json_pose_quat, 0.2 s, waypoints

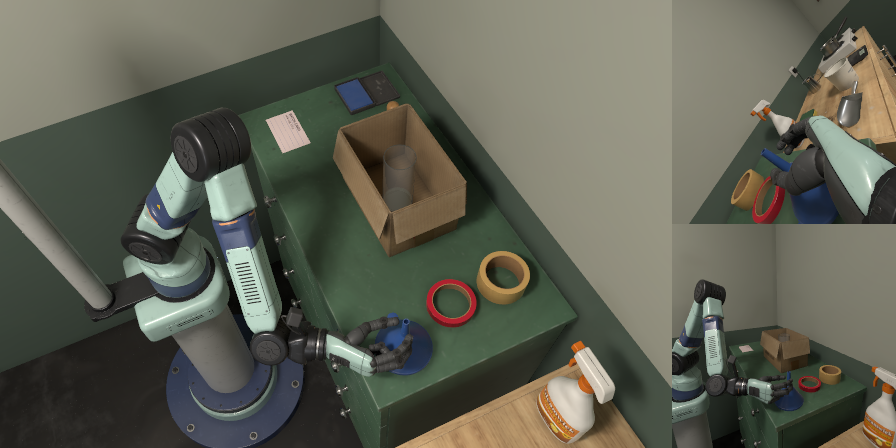R 380 -437 995, 99 12 -7, 12 -99 0, 28, tips 15 26 124, 24 69 125, 6 69 125, -10 40 66, -21 39 59. Camera 151 -807 2014, 18 52 -83, 91 -40 -6
{"arm": {"position": [0.380, -0.437, 0.995], "rotation": [0.039, -0.729, -0.044, -0.682], "gripper": 0.028, "thumb": [0.015, 0.026, 0.124], "index": [0.024, 0.069, 0.125], "middle": [0.006, 0.069, 0.125], "ring": [-0.010, 0.040, 0.066], "little": [-0.021, 0.039, 0.059]}}

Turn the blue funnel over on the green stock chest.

{"arm": {"position": [0.389, -0.437, 0.993], "rotation": [0.040, -0.729, -0.045, -0.682], "gripper": 0.017, "thumb": [0.015, 0.032, 0.124], "index": [0.024, 0.063, 0.125], "middle": [0.006, 0.063, 0.125], "little": [-0.021, 0.039, 0.060]}}
